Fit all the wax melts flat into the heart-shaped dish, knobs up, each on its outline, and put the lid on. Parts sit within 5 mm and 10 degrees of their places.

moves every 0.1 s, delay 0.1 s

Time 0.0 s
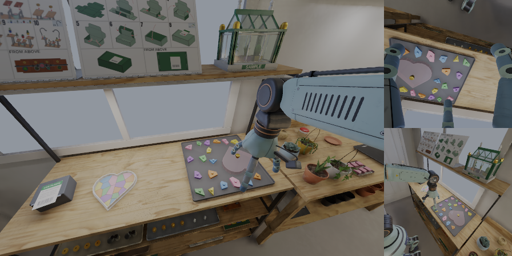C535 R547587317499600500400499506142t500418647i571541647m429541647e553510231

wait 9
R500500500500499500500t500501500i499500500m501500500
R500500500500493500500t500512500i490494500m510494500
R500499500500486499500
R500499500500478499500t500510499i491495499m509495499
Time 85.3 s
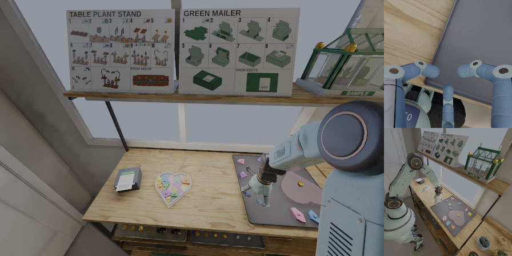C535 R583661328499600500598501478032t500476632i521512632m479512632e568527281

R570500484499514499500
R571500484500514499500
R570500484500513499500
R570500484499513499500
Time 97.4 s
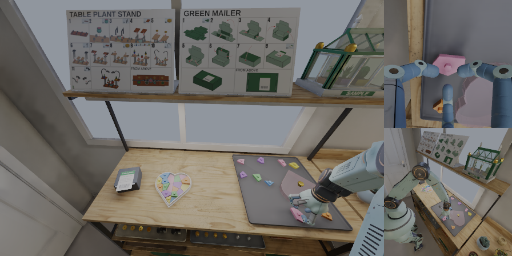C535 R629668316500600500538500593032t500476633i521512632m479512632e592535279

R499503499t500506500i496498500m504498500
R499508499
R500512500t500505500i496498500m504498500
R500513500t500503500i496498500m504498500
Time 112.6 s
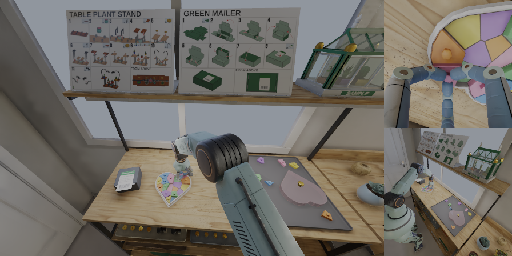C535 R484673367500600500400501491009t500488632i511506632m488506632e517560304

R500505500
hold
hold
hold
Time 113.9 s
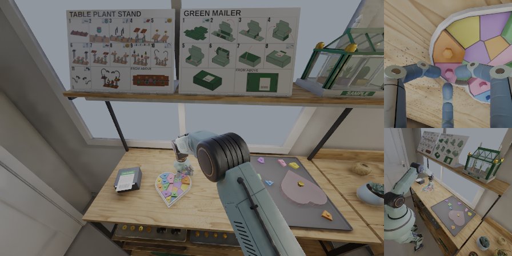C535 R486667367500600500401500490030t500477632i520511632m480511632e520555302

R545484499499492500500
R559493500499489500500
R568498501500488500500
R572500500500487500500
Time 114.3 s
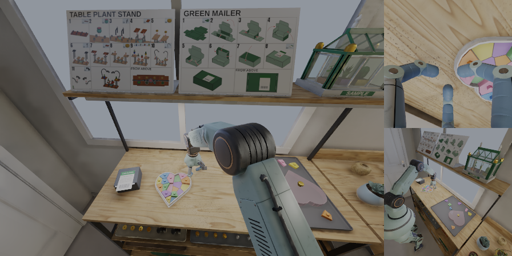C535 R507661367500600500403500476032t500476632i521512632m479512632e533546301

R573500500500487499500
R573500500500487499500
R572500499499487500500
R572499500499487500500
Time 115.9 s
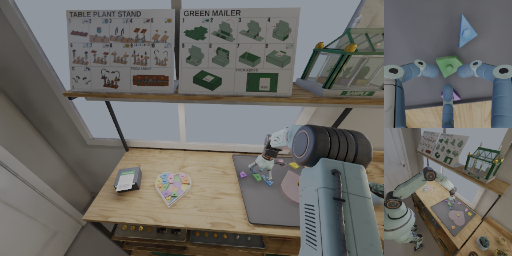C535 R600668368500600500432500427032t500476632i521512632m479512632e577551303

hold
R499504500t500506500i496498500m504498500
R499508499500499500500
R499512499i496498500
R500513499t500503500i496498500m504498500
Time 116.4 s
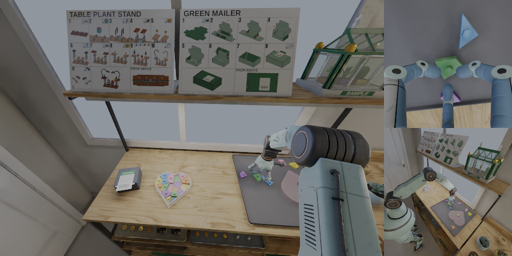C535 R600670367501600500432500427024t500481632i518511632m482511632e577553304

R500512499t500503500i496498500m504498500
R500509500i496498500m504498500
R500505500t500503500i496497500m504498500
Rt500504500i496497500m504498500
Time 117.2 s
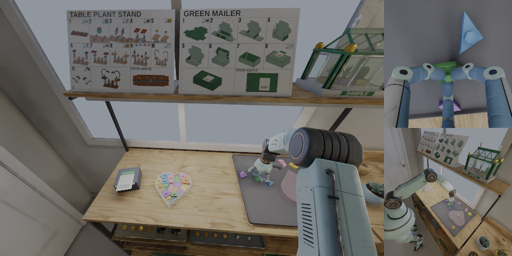C535 R600675367501600500432500427011t500488633i512507633m488507632e578555305

Rt500504496i491495494m509495494
Rt500505497
R500500501
R500496501
R499489500
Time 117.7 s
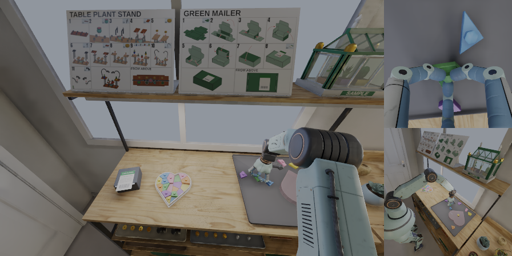C535 R600675367500600500432500427009t500488631i511506631m489506631e578555305

R494477499500504500500
R487467499500510500500
R472468499500520500500
R457476500500530500500
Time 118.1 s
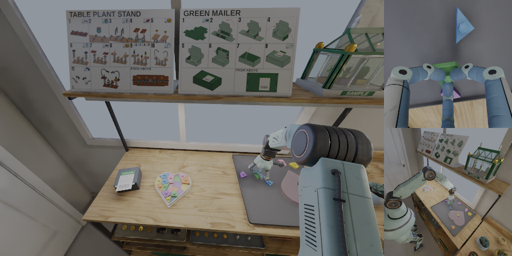C535 R596664367501600500424501434009t500488631i511506632m489506631e573546301

R443486500500540500500
R436495499500547500500
R432499499500550500500
R431500499500551501500
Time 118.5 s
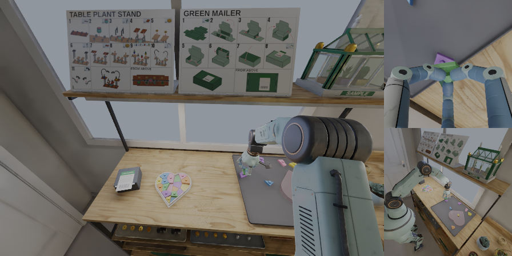C535 R571659366501600500400501491009t500488631i511506632m489506631e560541299

R431500499500551501500
R431500499500552500500
R432500499500551500500
R431500500501551501500
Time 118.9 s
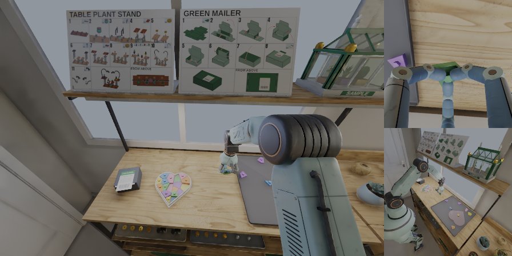C535 R540659365501600499422501562009t500488631i511506632m489506631e545541299

R431500500501551501500
R432501499500551501500
R431501499500551501500
R431501499501551500500
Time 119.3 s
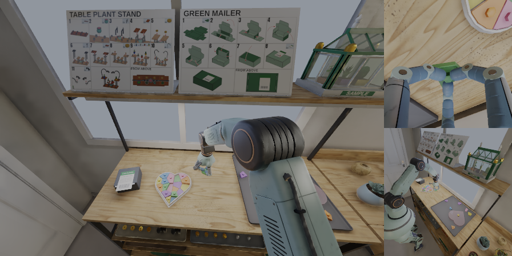C535 R510659365500600499487501599009t500488631i511506632m489506631e531545299

R436504499501548500500
R439508499501546501500
R453515500500536501500
R467520500500525501500
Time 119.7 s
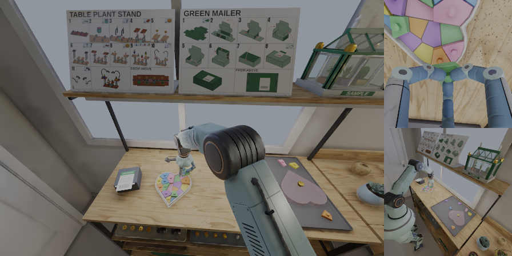C535 R483661364501600500553500585009t500488631i511506632m489506631e518553300

R481517500501514501500
R492509500501506501500
R499503500
hold
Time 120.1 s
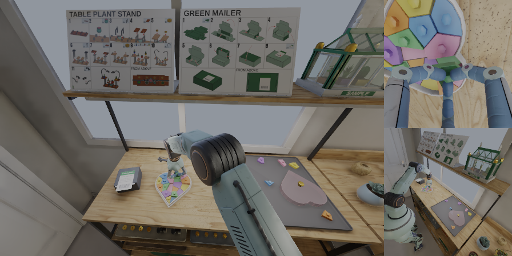C535 R475667364500600500568500573009t500488631i511506632m489506631e514558301

hold
hold
R500501500
R500504500
R500506500
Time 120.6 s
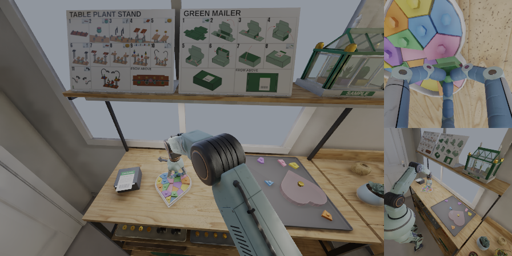C535 R475668364500600500568500573009t500488631i511506632m489506631e514558302

R500506500
R500505500500501500500
R500505500
R500505500
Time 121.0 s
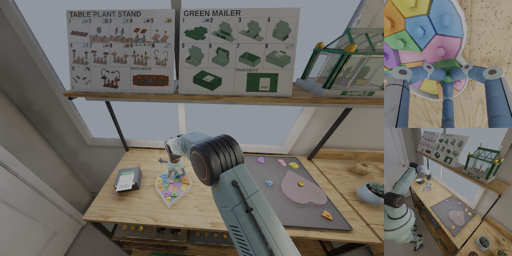C535 R475670364500600500569500573009t500488631i511506632m489506631e514559302

R500505500
R500505500
R500505500
R500506500
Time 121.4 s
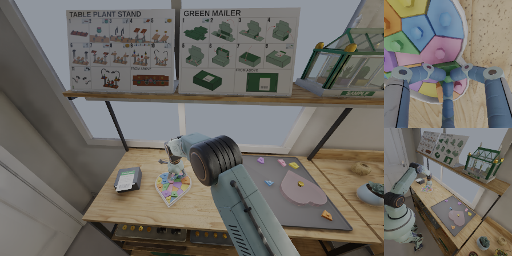C535 R475673364500600500569500573009t500488631i511506632m489506631e513561303

R500506500
R500504500
hold
hold
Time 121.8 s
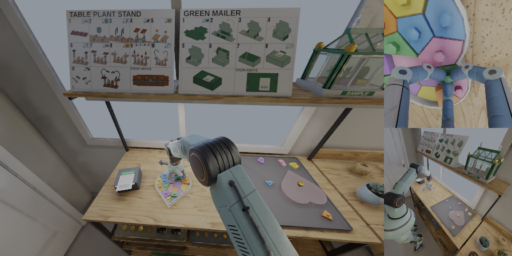C535 R475674364500600500569500573009t500488631i511506631m489506631e513562303

Rt500502499i496498498m504498498
Rt500499500i499500500m501500500
R500499500t500498500i502501500m498501500
Rt500496500i504502500m496502500
R500496500t500490501i510506500m491505500
R501489500t500487500i512507500m488507500
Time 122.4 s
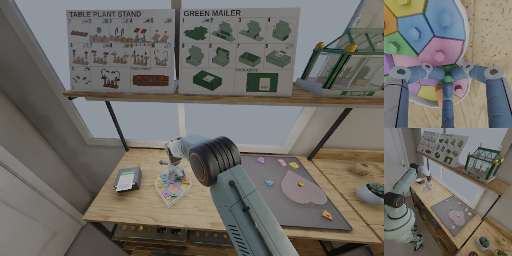C535 R475674364500600500569500573015t500484632i514508632m486508632e513561303

R506478501500499500500m491505501
R514471502t500495501i505503501
R529475505499498500500t500498501
R544483509499497500500
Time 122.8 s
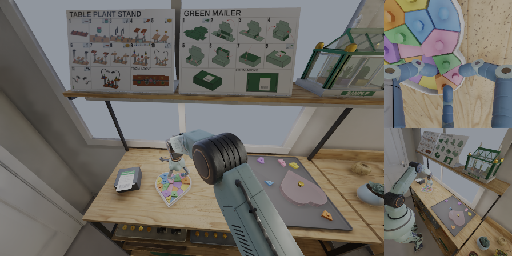C535 R480664365499600500568500574039t500472633i524514632m476513632e518554301

R559492512500496500500
R567498513500495499500
R571500514500495499500
R573500514500495500500
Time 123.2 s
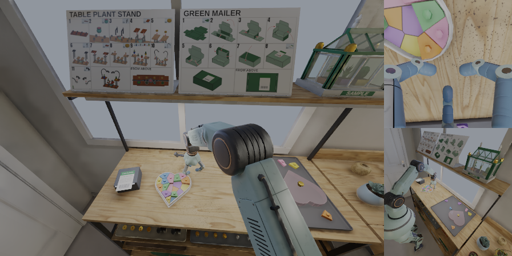C535 R506661370500600500563500578040t500471633i524514633m476514633e533549303

R572500514500495500500
R572500514500495499500
R572500514500494499500
R571500514500495499500
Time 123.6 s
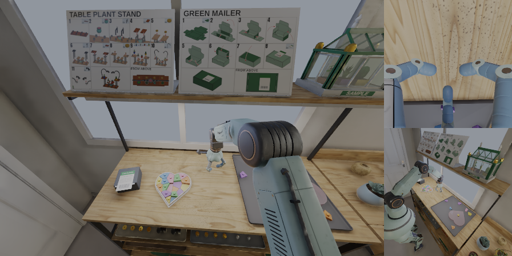C535 R538661376499600500556500583040t500471633i524514633m476514633e548549306

R572500514500495499500
R571500514500495500500
R571500514500495500500
R572500515500495499500
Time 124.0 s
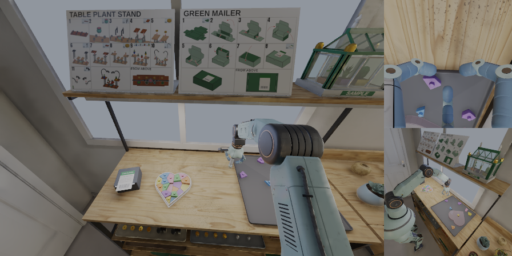C535 R569661383499600500550501587040t500471633i524514633m476514633e564555309

R571500514500495499500
R572501514500495499500
R569501514500495499500
R564502513501496499500
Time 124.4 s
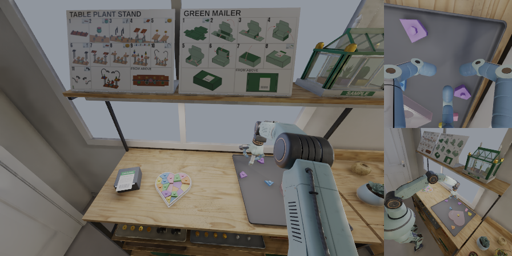C535 R600661390499600499543501590040t500471633i524514633m476514633e579570312

R550504510501497499500
R536507507500497500500
R520507505
R507505503
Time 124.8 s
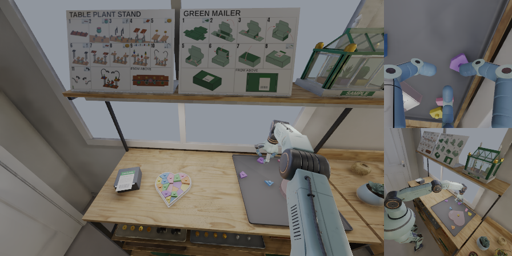C535 R620664393499600499538501593040t500471633i524514633m476514633e588589314

R501501501501500499500
hold
hold
hold
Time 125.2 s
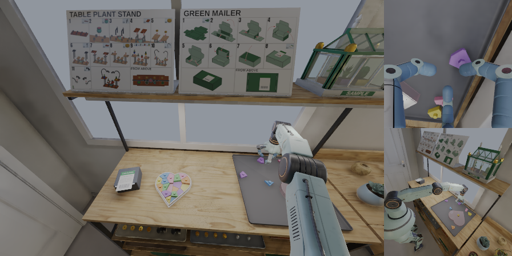C535 R621664394500600500538500593040t500471633i524514633m476514633e589588314

hold
B500497500
B500492500
B500487500
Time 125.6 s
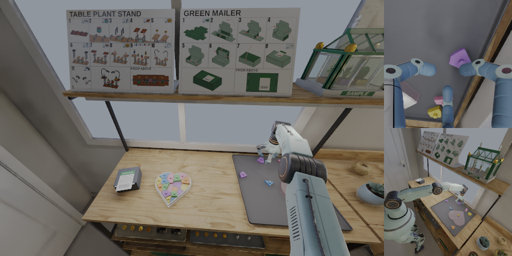C535 R621664394500600500538500593040t500471633i524514633m476514633e589588314

R502501500 B500481501
B499477501
B499473501
B500469500
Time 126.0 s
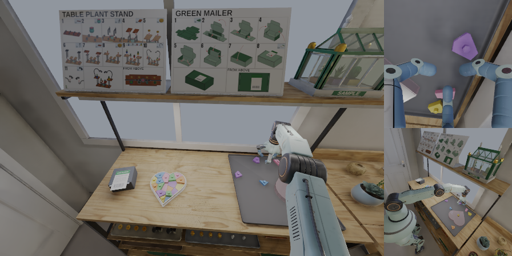C535 R621664394500600500538500593040t500471633i524514633m476514633e589588314

B500466500
B499465501
B499464501
B500464501
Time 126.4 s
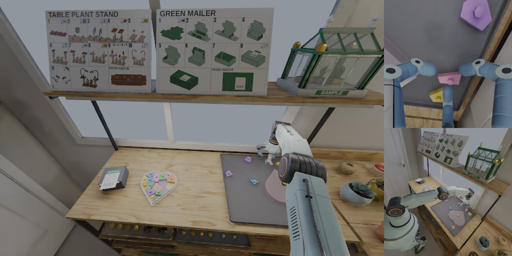C535 R621664394500600500538500593040t500471633i524514633m476514633e588588314

B500465501
B499468501
B499470501
B500473500
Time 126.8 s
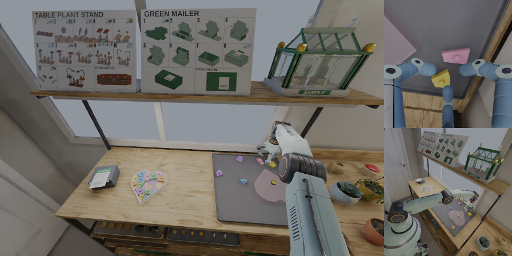C535 R621664394500600500538500593040t500471633i524514633m476514633e588588314

B500477500
B500481500
B500486501
B500492501
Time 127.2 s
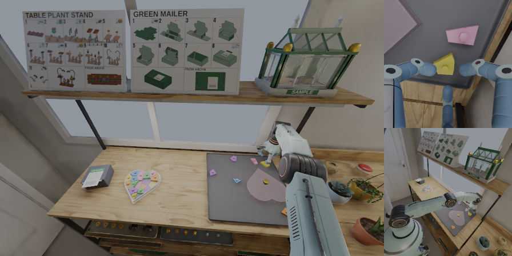C535 R621664394500600500538500593040t500471633i524514633m476514633e588588314

hold
hold
hold
hold
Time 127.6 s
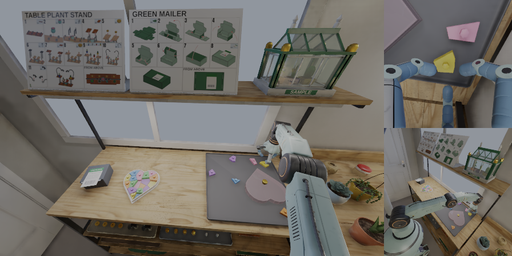C535 R621664394500600500538500593040t500471633i524514633m476514633e589588314

hold
hold
hold
R501504499500503500500t500507500i495498500m505498500
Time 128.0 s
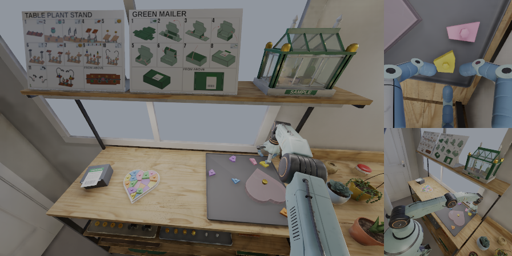C535 R621664394500600500538500593040t500471633i524514633m476514633e589588314

R502510497500505500500
R503514497500505500500i495497500m505498500
R502516498500504500500t500503500i495497500m504497500
R501517499500503500500t500502500i496497500m504497500
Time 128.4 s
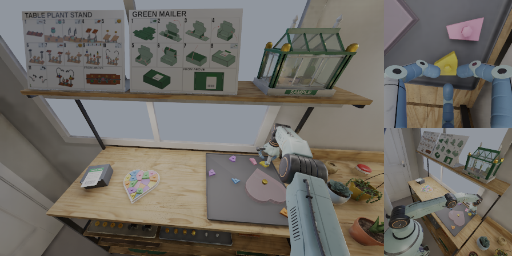C535 R622670393500600500544500590027t500478633i519511633m481511633e589590314

R500516499t500503500i495497500m504497500
R500511500t500503500i495497500m505498500
R500505500t500504500i495497500m505498500
R500502500t500504500i495497500m505497500
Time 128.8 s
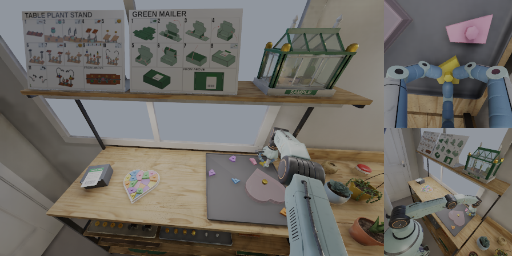C535 R622675392500600500545500589016t500482633i513508633m486508633e589592314

Rt500504500i495497500m504497500
Rt500505500i500500499m500499500
Rt500505499i501501499
Rt500501499i496498498m504499498
Rt500502497i492495495m507496495
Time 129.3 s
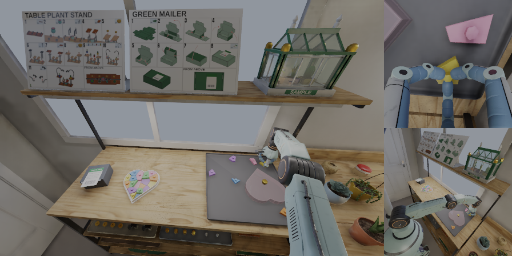C535 R622675392500600500545500589011t500487633i512507633m488507633e589592315

Rt500504496i489493493m511494493
Rt500506496
R500500500i490496494
R500496500
R499489500500499500500
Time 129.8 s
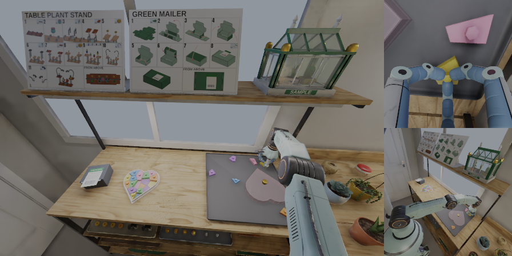C535 R622675392500600500545500589009t500487632i510505632m489506632e589592314

R494477499500496500500
R487467498500492500500
R472467494500483500500
R457475491500474500500
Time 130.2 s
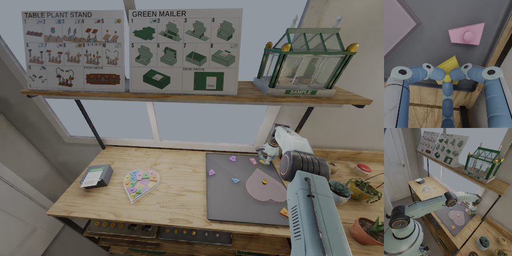C535 R618664392500600500536500593009t500487632i510505632m489506632e585577313

R444486489500467500500
R436495487499461500500
R432499486499458500500
R432500486499458500500
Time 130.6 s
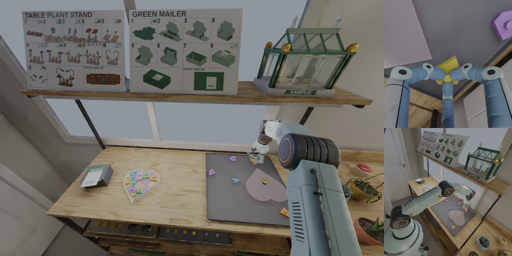C535 R593659386501600500484500599009t500487632i510505632m489506632e571558309

R433500487499459501500
R432500487499459501500
R431500487499458501500
R433500486499459501500
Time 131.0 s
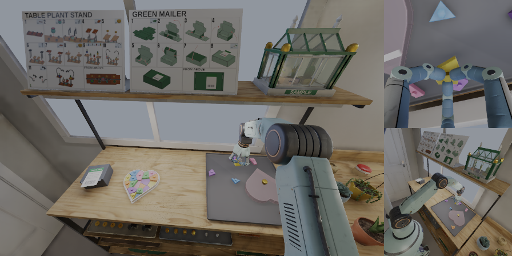C535 R563659380501600500429500570009t500487632i510505632m489506632e556549306

R433500487500459501500
R432500487500458500500
R432499487500458500500
R431500486499458501500
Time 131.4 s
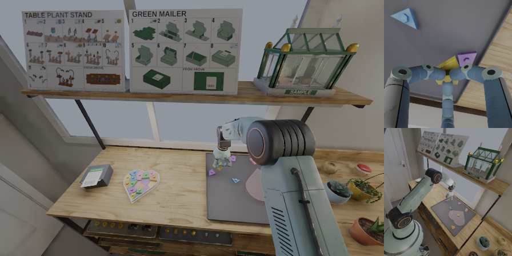C535 R533659374501600500401501514009t500487632i510505632m489506632e542546302

R433500487499459501500
R433500487500459501500
R432500487500458501500
R432500487499458500500
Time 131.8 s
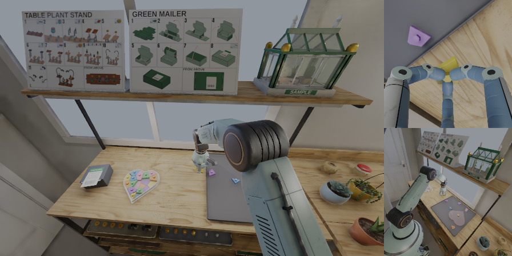C535 R503659368500600500412500452009t500487632i510506632m489506632e528547300

R431500487500458500500
R432501486500459501500
R432500486500458501500
R432501487499458501500
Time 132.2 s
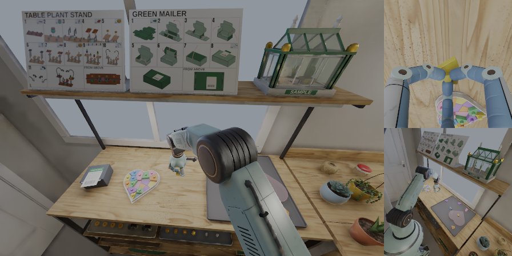C535 R473659361501600500458500409009t500487632i510506632m489506632e512554298

R435504488499461501500
R440509488500463501500
R453515491501471501500
R466520494500479500500
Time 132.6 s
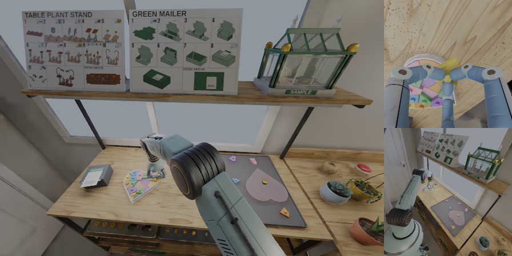C535 R445661356500600500515500401009t500487632i510506632m489506632e498567296

R482516497500489500500
R493510499500496501500
hold
hold
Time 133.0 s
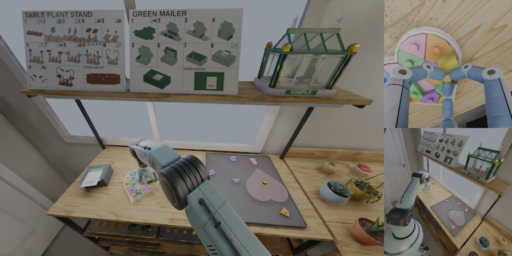C535 R438667354500600500530500405009t500487632i510506632m489506632e495573296

Rm510497494
hold
hold
R500502500
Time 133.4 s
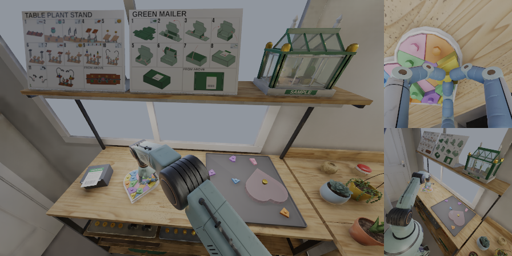C535 R438667354500600500529500404008t500487632i510506632m489506632e495573296

R500505499
R500506499500499500500
R500506499
R500506500
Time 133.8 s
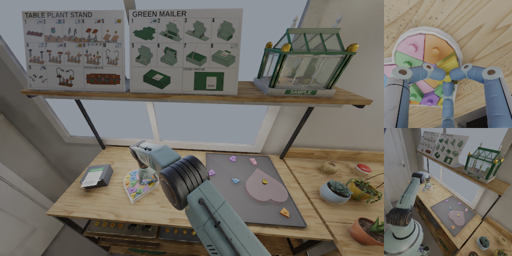C535 R438669354500600500530500405008t500487632i510506632m489506632e494573296

R500506500
R500505500
R500505500
R500505500
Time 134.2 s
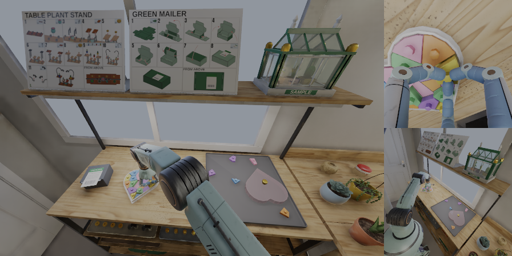C535 R438672354500600500530500405008t500487632i510506632m489506632e494575297

R500505500
R500505500
R500505500
R500504500
